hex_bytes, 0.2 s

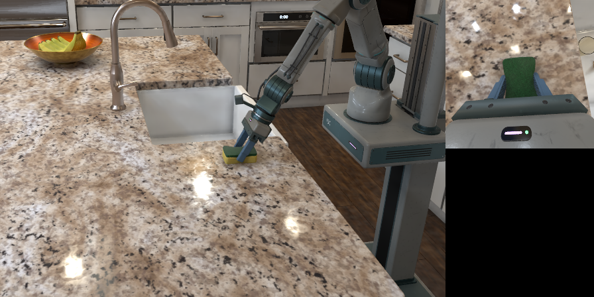R 70 735 1518, -47 88 -8, -18 0 98, 55. Camera 1012, 1 43 90, 100 -3 0

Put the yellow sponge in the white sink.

8076DF7FC800800800819
